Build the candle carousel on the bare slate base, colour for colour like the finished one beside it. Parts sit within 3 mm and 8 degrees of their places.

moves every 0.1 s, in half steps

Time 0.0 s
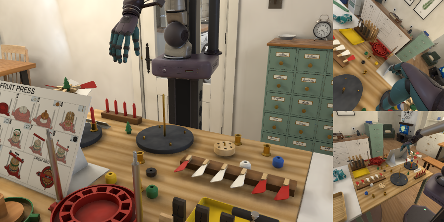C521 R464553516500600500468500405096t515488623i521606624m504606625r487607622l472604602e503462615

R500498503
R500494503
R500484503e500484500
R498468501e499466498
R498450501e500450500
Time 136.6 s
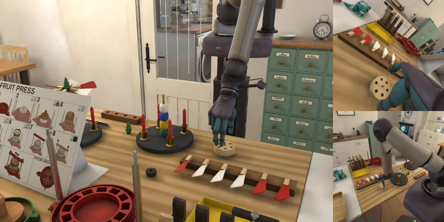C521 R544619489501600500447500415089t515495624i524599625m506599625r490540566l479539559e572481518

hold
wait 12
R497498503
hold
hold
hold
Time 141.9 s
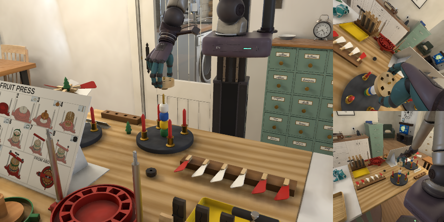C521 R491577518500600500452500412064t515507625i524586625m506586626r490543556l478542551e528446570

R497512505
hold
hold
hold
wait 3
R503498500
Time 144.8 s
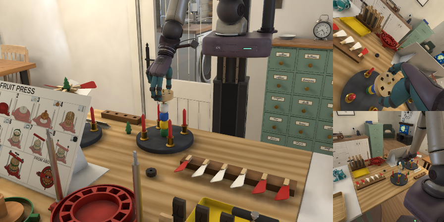C521 R491589518500600502453502412065t515506625i524587625m506586626r490543556l478542551e524453558

Rt500497500i500503500m500503500
R503498503t500496500i500505500m500505500
R501486502t500493500i500508500m500509500r500498504l500498504
R501472502t500495500i500505500m500506500r500499503l500499503
R498460504r500498507l501498506
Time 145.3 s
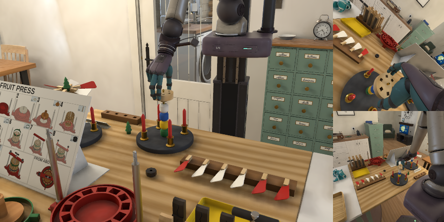C521 R491586518500600502454502411081t515499625i524595625m506595626r490542559l478540554e524452560

R491460508r500500504l501500503
R469476519500504500500r500500504l500500503
R442496531500508500500t500505500i500494500m500495500r500499504l500499503
R416518544499512498500t500511500i500487500m500489500
R400532552497514500500t500511500m500488500l501499502
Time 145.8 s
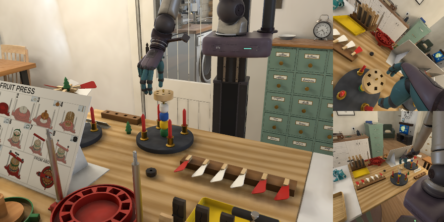C521 R483583522500600502450502413071t515503625i524589625m506590626r490540565l478539559e521450568

R392544556497514500500t500511500i500488500m500488500
R394556558498514501500t500510500i500495500m500489500
R401570554498514501500t500509500i500495500m500494500
R414586548498512501500t500499500i500499500m500499500
R434600536498510501500t501504499i499494500m500496499r500500499l500500499
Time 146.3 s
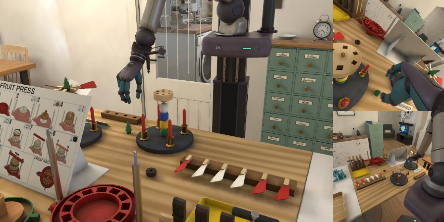C521 R460598533501600500441500419046t515516625i524577625m506577626r490540566l479539559e504463571

R450610528498508501500t500502500i500497500m500498500r500501500l500501500
R470602518t501507499i500497500m500496499r500500499
R485586510t500501500i501500500m500501500r500500501l500500501
R495558504m500501500
R500536503
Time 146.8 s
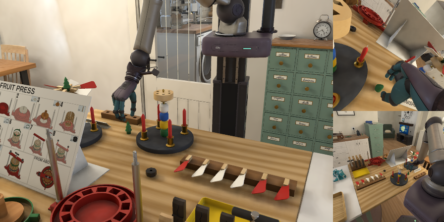C521 R454617536500600500439500421039t515519624i524574625m506574625r490540566l478539560e492480566

R501516502i499500500
hold
R503500500
hold
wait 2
R501514502
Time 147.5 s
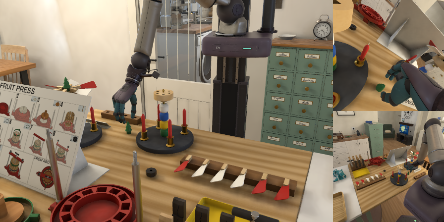C521 R454619536500600500439500421040t515519624i523574625m506575625r490540566l478539560e492482565

R501530502
R501548502
R501554502t500501500
R504546502t500505500i500498500m500498500r500500499l500500499
R501534502t500500501i501500500m500499500l501500500
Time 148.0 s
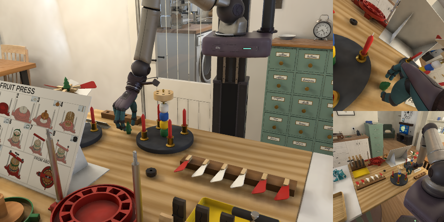C521 R454628536500600500439500421039t515520624i523574625m506574625r490540566l478539560e489491562

Rt500504500i500498500m500498500l501500499
R501508502t500499500i500499500l501500500
Ri500499500r500500501
Rt500506500i500494500m500494500
Rt500512500i500488500m500488500
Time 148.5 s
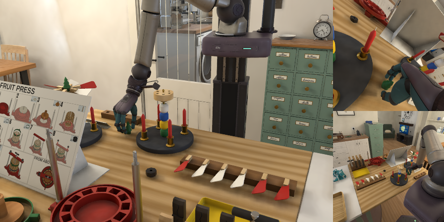C521 R454630536500600500439500421034t515522624i524571625m506571625r490540566l479539559e488493562

Ri500488500m500488500
Rt500503499i500498499m500498499r500500499
Rt501507498i499498499m500499499r500500497l500500498
Rl500500497
R501496502t501508498i499496499m500496499r500500497
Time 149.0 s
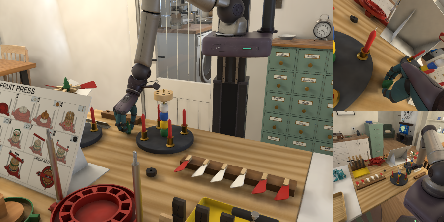C521 R454630536500600500439500421020t515530624i524565625m506565625r490540564l479539558e488493562

R501482502r500500497l501500497
R503462500r500500497
R504428499r500500497l500501498
R509398498
R516374494502498499500r500501498l500501498
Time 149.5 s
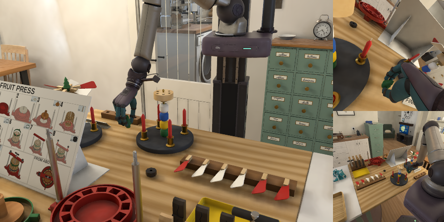C521 R455620536500600499439500421019t515530624i523564625m506564625r491540560l479540554e491484564

R523366490
R537366484502496499500e574386534
R550372478500496500500i500496499r499501499l500501499e581392533
R566380469500494500500e587402528
R579392463500492500500e590412528
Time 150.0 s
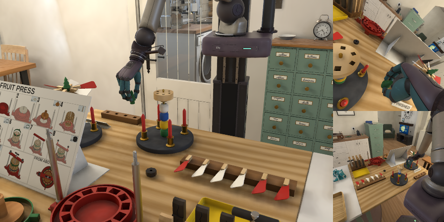C521 R462593532500600500441500419017t516531624i524563625m506563625r490541558l479541552e506460571

R594406456500490500500t500505499r500501499
R603418451500490500500
R606430448500490500500
R603440451499490498500
R587458459499492498500
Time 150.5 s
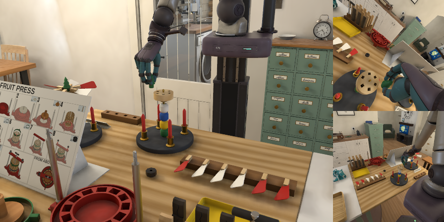C521 R483576522500600500447500415017t515531624i524563625m506563625r490542558l479541552e526446574

R565476471499494498500
R537496484502496499500
R516508494
R504512499
hold
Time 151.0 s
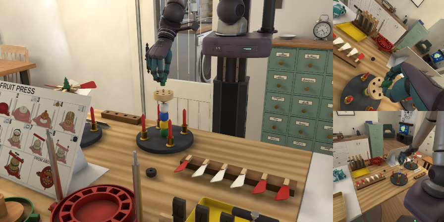C521 R491574518500600501449501414017t515531624i524563625m506563625r490542558l479541552e531444572

hold
hold
hold
R501506504497500500500
R503514503494500500500
R503520503
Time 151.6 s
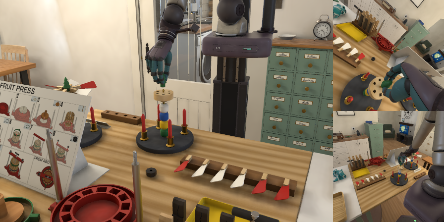C521 R491575518500600499449500414017t515531624i524563625m506563625r490542558l479541552e530445571

R501520502
R500518503
R500516503
R501516502
R501514502
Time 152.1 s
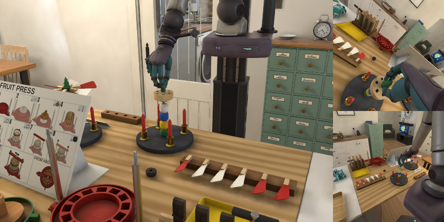C521 R491579518501600498449499414017t515531624i524563625m506563625r490542558l479541552e529447566

R501510502
hold
hold
hold
Rt500503500i500498500m500498500
Rt500501500i500500501m500499500
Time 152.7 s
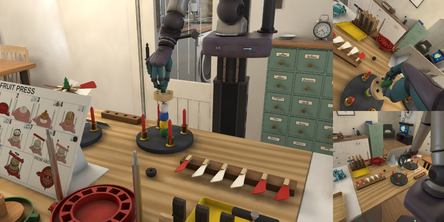C521 R491580518500600498449498414018t515530624i524563625m506563625r490542558l479541552e528448565

Rt500498500i500502500m500502500
Rt500496500i500504500m500505500
R500488503t500492500i500508499m500509500r500500502l500500502
R500470503t500492500i500508500m500508500r500500503l500500503
R500452503t500495500i500505500m500505500r500499504l500500503
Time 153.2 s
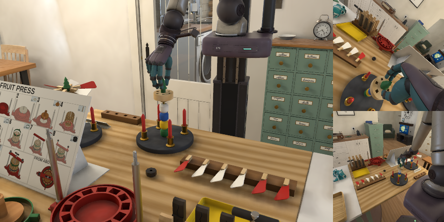C521 R491578518501600498449499414034t515522624i524572625m506572625r490542560l478541554e529447567

R503444503500498500500m500501500r500500504l501498505
R506452500500496500500l501498503
R513464497500492500500r500500502l500498503
R529488488502482499500r500500502
R547506481502470499500
